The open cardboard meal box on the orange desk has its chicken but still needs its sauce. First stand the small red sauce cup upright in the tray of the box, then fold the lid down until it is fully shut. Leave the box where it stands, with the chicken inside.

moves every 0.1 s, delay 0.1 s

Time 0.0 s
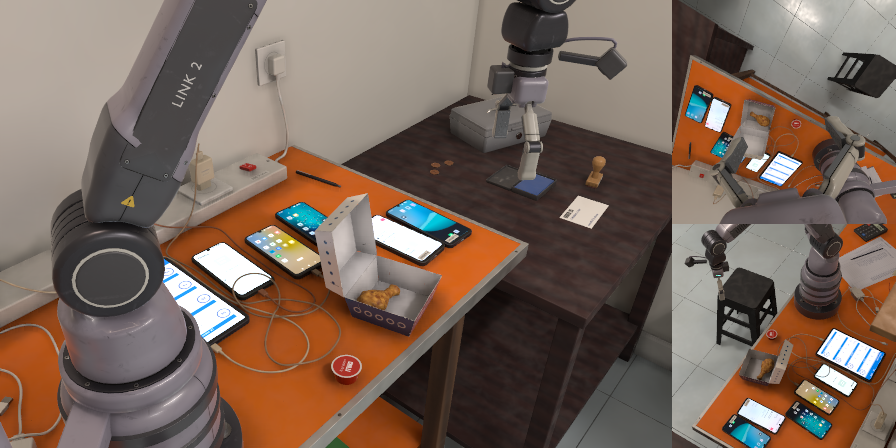C534 R551585409500600500506500400092

hold
R495506499500501500500
R488516499500504500500
R479526498500506500500
R471536497500508500496
R467541497500509500500
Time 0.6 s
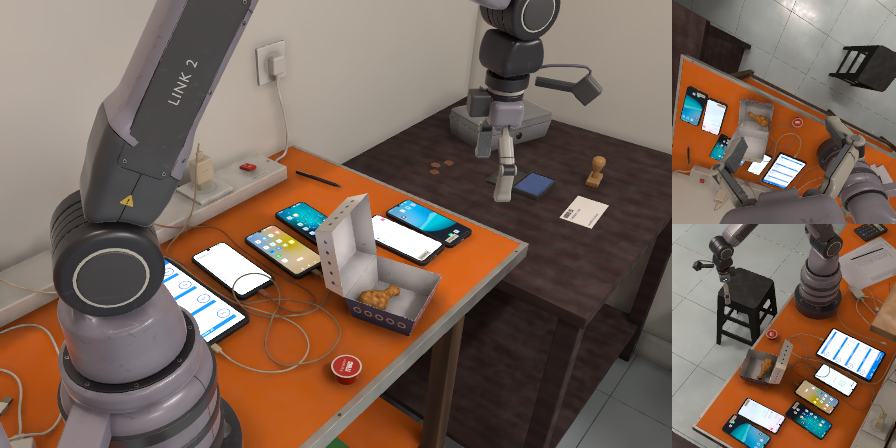C534 R544594408500600500500500400091

R467542497500510500488
R466542496500510500500
R466542496500510500482
R466542496500510500500
R466543497500509500492
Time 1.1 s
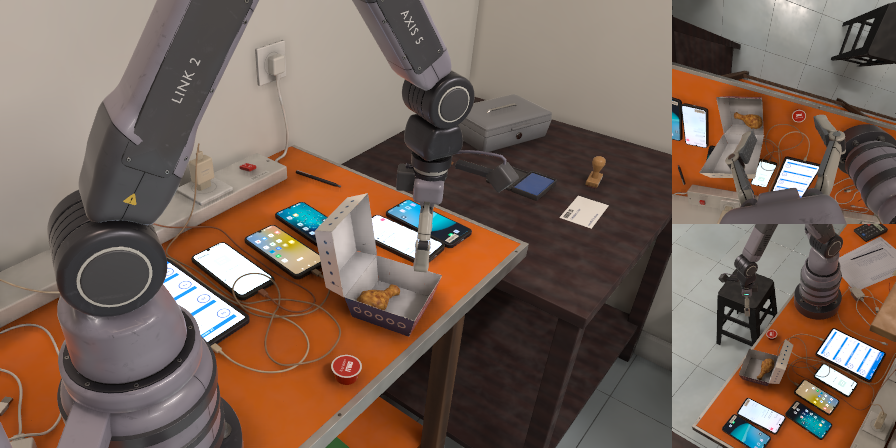C534 R524620406500600500479500402068

R467543497500509500500
R468543497500510500500
R471545497501510500500
R475546497501509500500
R483541498500508500500
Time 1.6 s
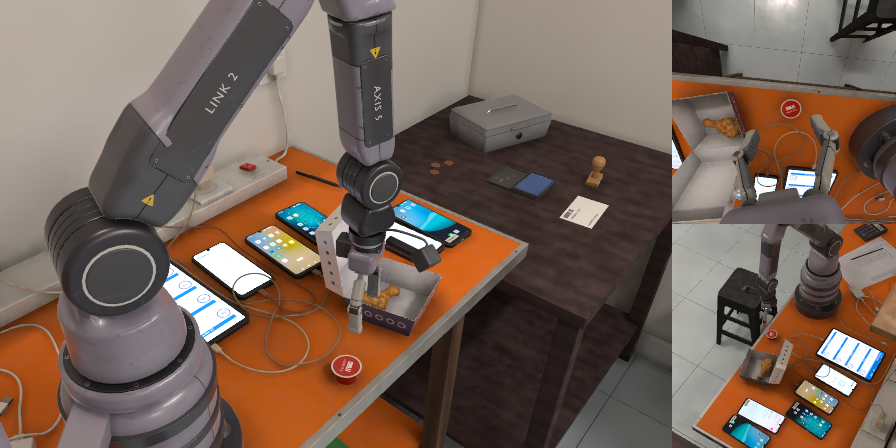C534 R508642404500600500463500407065

R491532500500506500500
R497519500500504500500
hold
hold
hold
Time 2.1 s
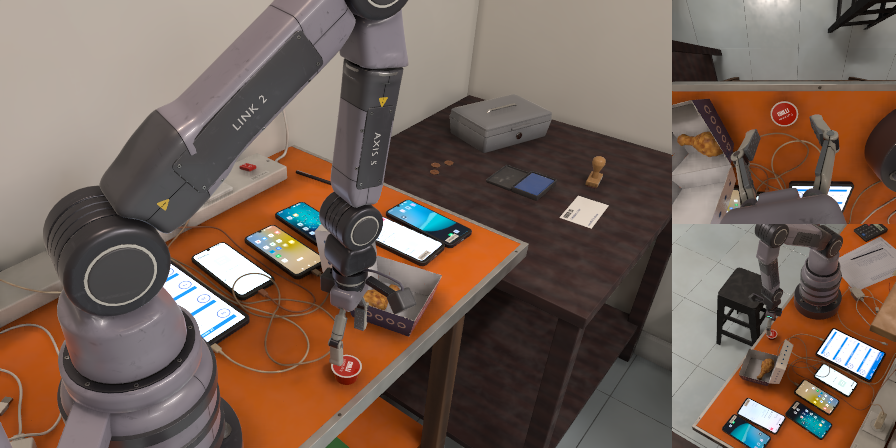C534 R505653404500600500455500410065

hold
R499511500
R498523500
R499527500
R499525500
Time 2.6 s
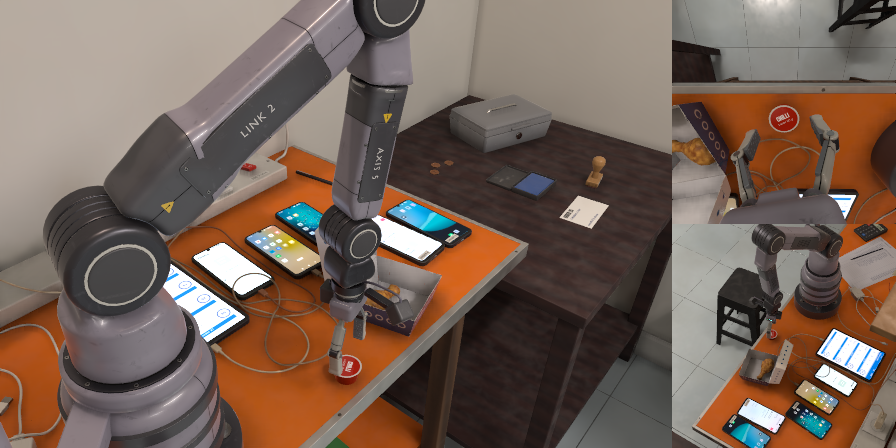C534 R504661404500600499456499410065

R500520500
R500514500501500500477
R500508500
hold
hold
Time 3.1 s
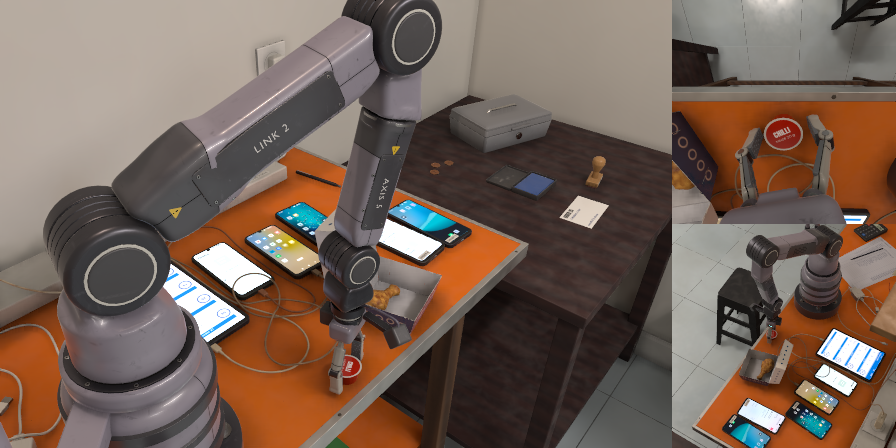C534 R504668404500600500456500410054

hold
hold
R503490503
R506479508
R510470514
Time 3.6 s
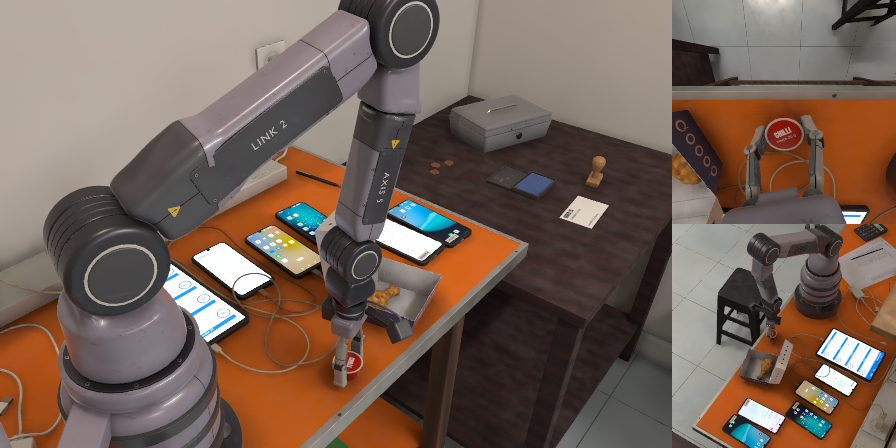C534 R505663405500600500456500410043

R514463519
R519465526
R524473532499501500500
R527483537500501500500
R530492539
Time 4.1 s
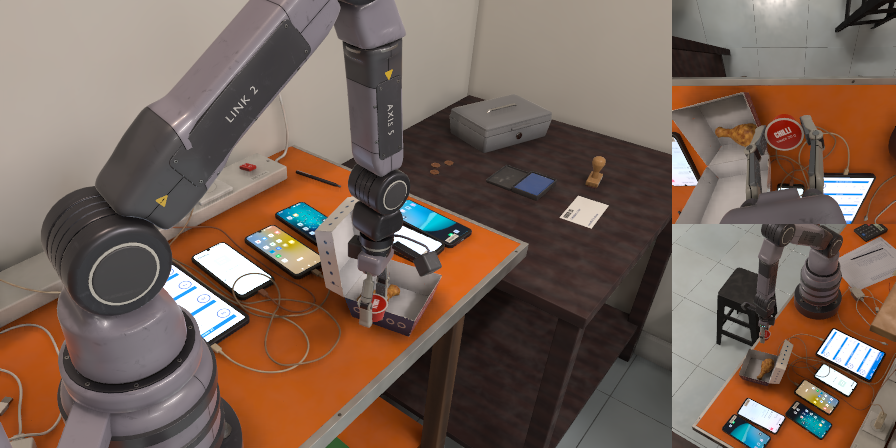C534 R515648419500600500455500411043

R529500539
R528505537500501500500
R521508528
R513510517
R506507509
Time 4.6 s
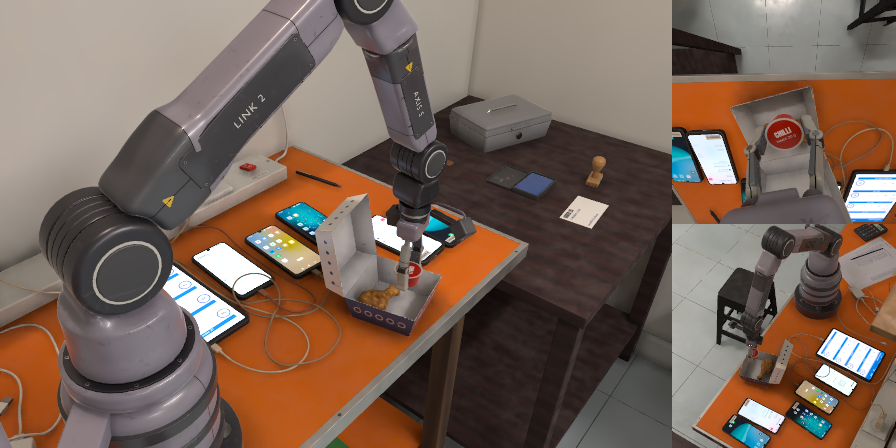C534 R529650437500600500454500411043

R502503503
hold
hold
R500509501
R501518503
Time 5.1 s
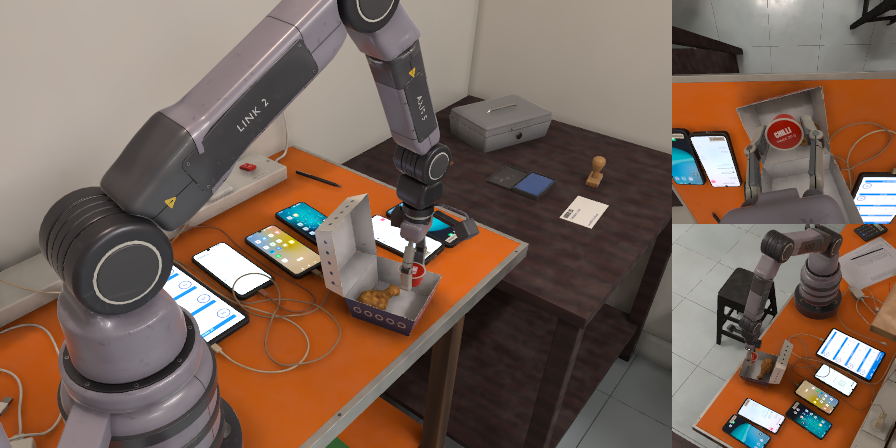C534 R530653438500600500454500411043

R501525503
R500528501
R500524500
R500519500
R500514500
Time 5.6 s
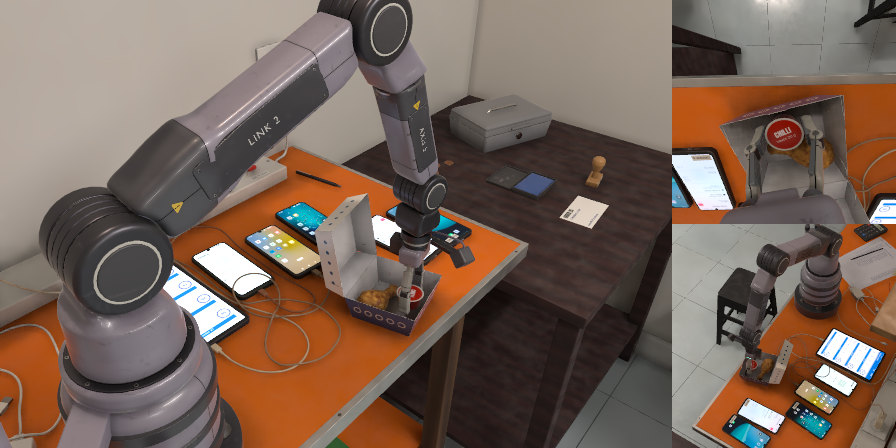C534 R530665439500600500454500411043

R500509500
R500505500
R500502500500500500512
hold
hold
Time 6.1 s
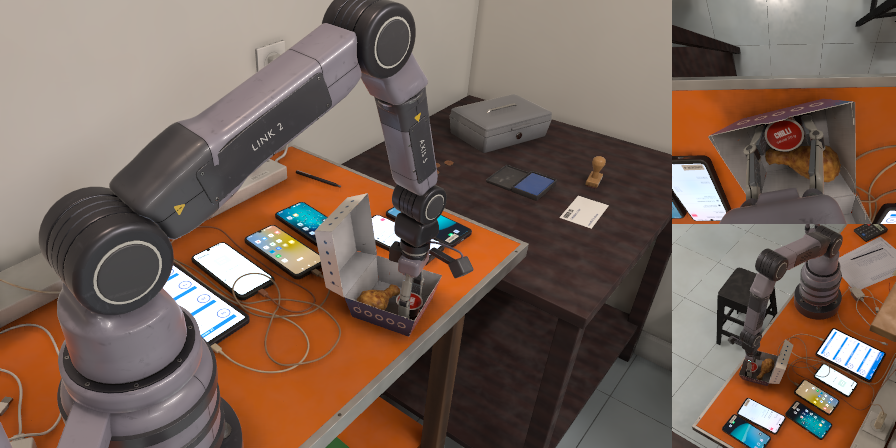C534 R530668439500600500454500411047

hold
hold
hold
R500489500
R500477500
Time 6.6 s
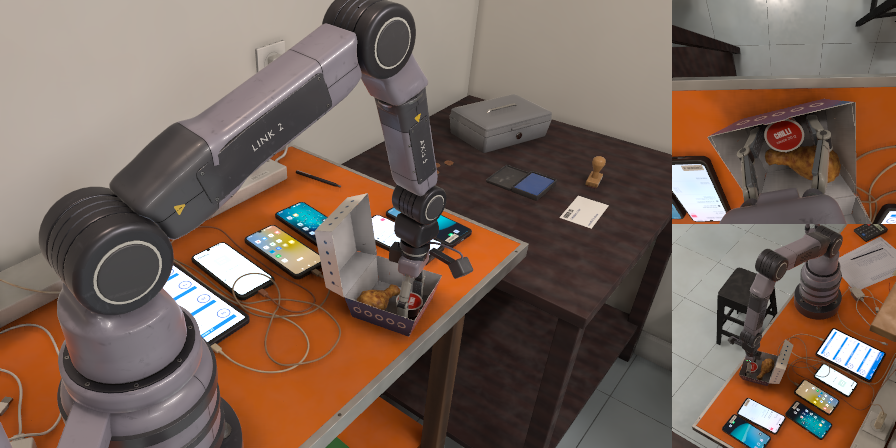C534 R530667439500600500454500411055

R498465501
R495456503
R487453507
R479453510
R474455513
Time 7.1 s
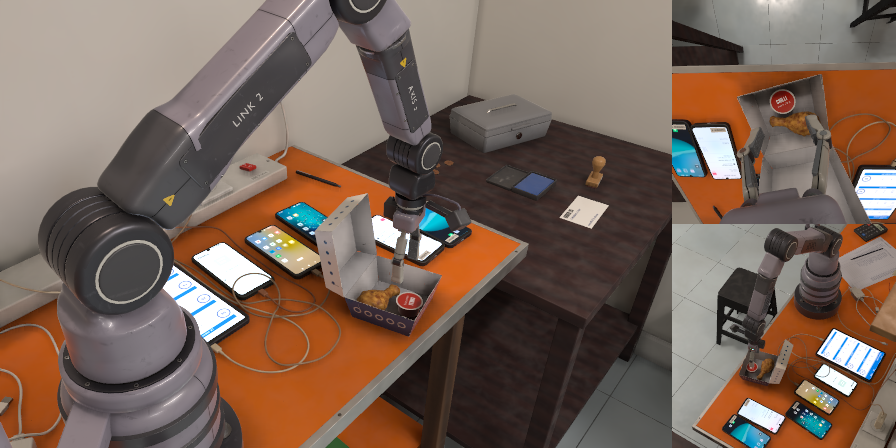C534 R526646441500600500454500411055

R471457515500501500500
R467462517
R463467519
R459478521
R457491522
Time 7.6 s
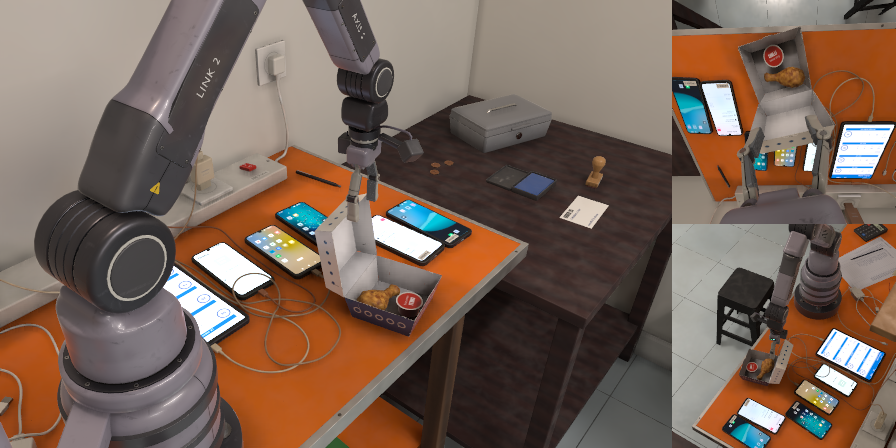C534 R506625452500600500453500412055

R464505519
R474517515
R487527508
R497531502
R507521496
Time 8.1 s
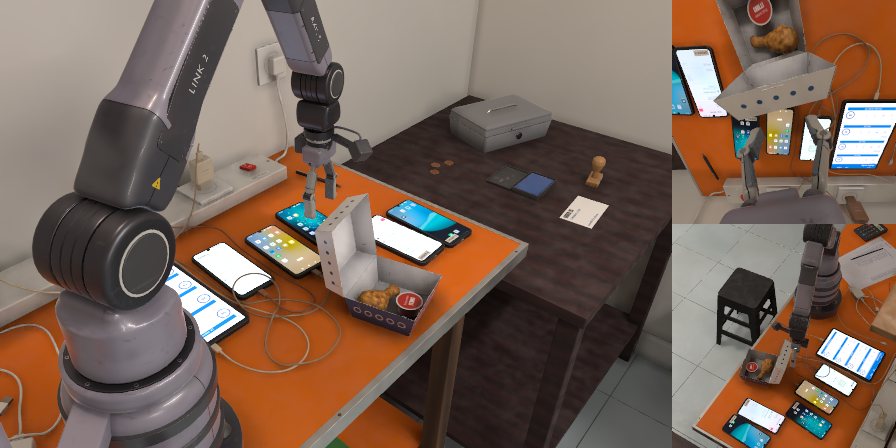C534 R494633458500600500453500412055

R516508491
R524497487
R530491484
R532491483
R533495483
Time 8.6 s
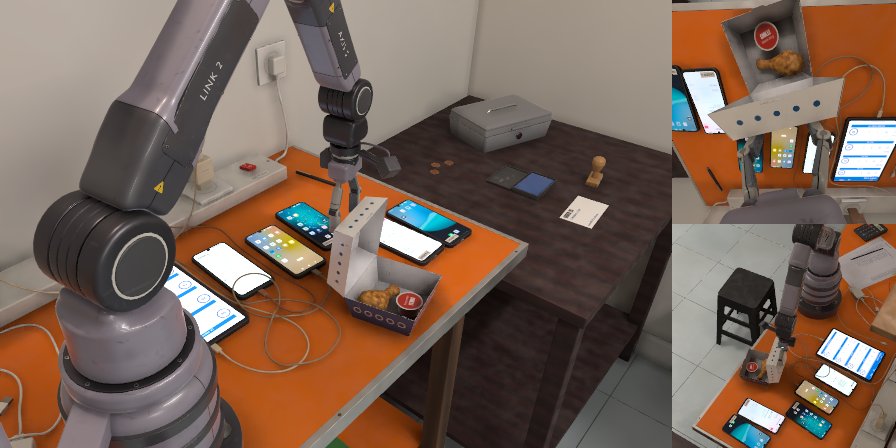C534 R505634452500600500453500412055

R533502483
R532508483
R531514483
R528519485
R524523487
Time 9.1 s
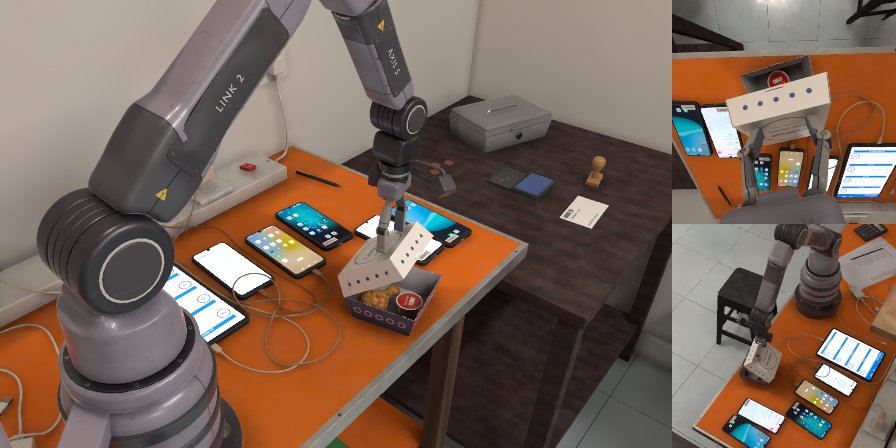C534 R524639442500600500453500412055

R520525490
R514520493
R508514496
R504510498
R503508499
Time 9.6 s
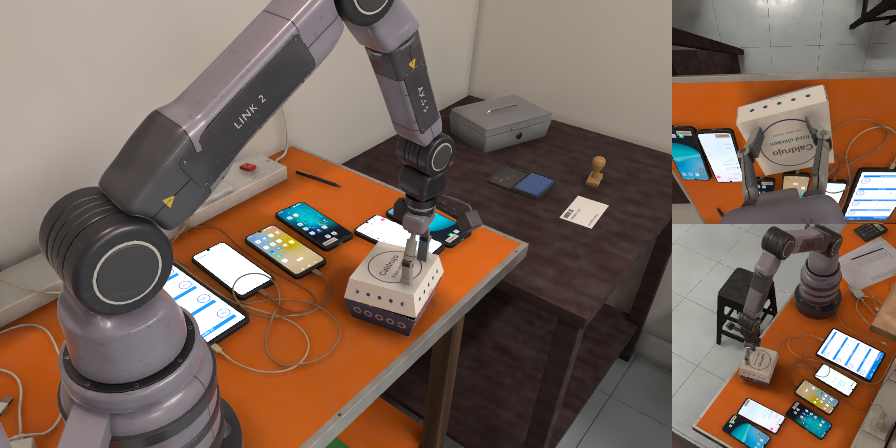C534 R531648439500600500453500412055

R502505499
hold
R500502500
hold
R500500500500500500525
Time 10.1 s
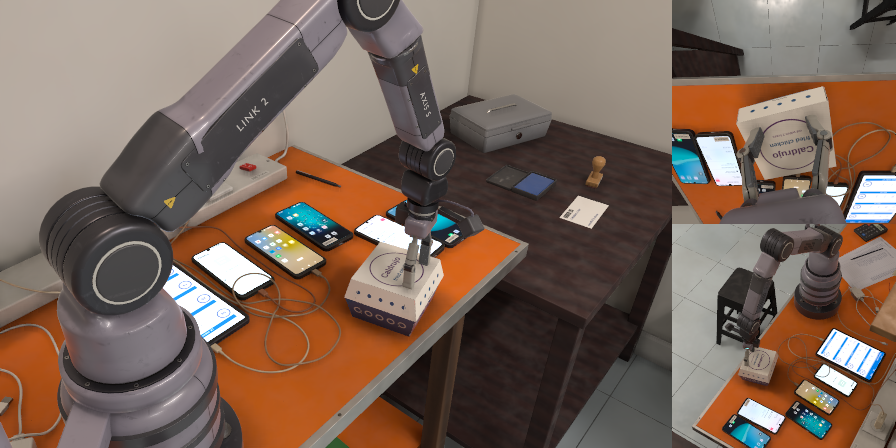C534 R531650438500600500453500412055

R500490500
R500476500500500500537
R499460499
R499452499
R500456500
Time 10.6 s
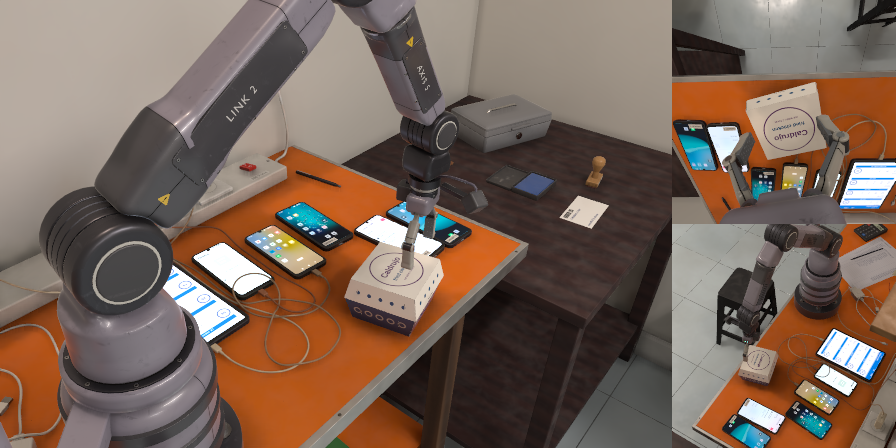C534 R531637438500600500453500412081

R500467500
R500482500
R500494500
hold
hold
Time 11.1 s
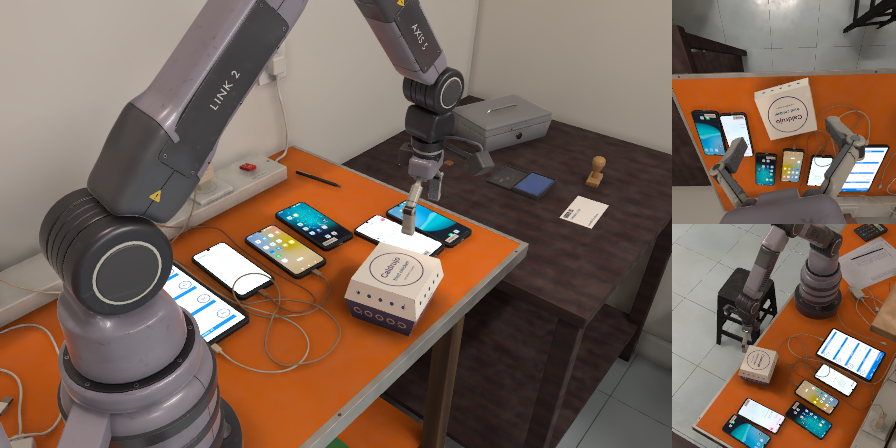C534 R531625438500600500453500412092

hold
hold
hold
hold
hold
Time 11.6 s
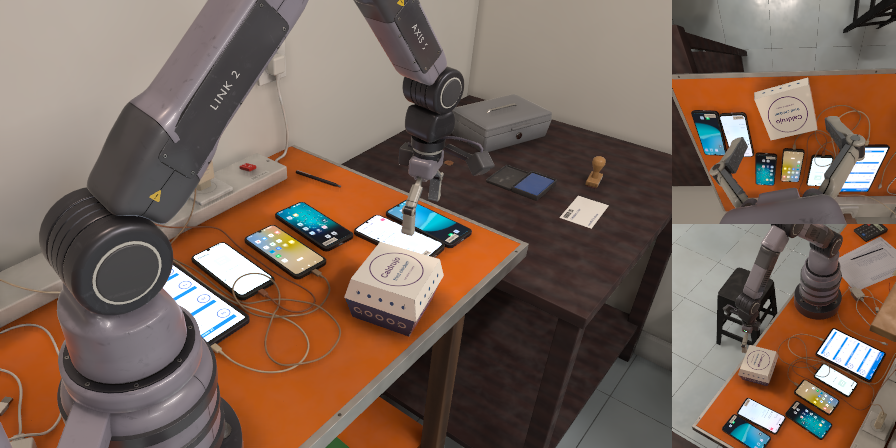C534 R531625438500600500453500412092

hold
hold
hold
hold
hold
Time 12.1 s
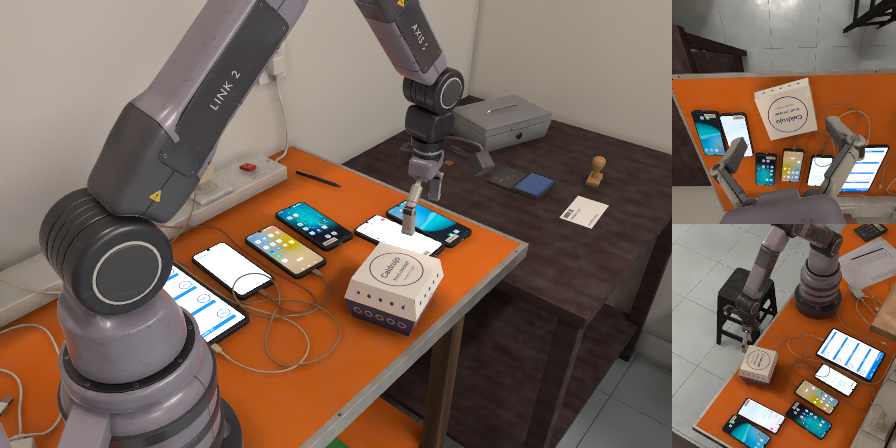C534 R531625438500600500453500412092

hold
hold
hold
hold
hold
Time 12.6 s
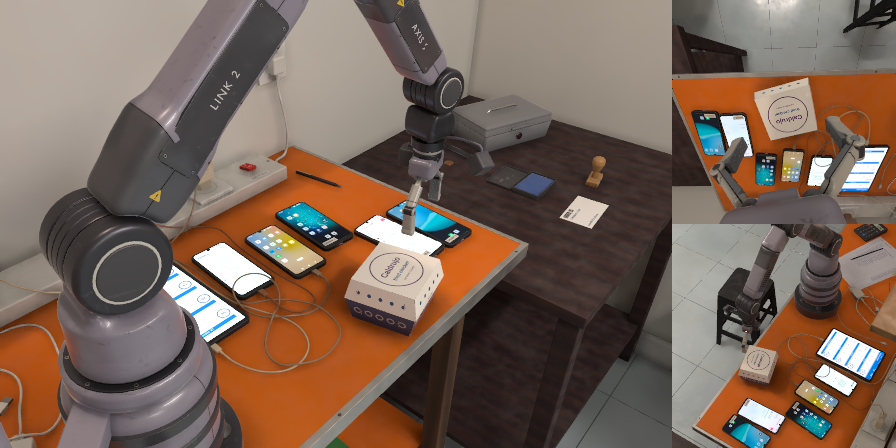C534 R531625438500600500453500412092

done
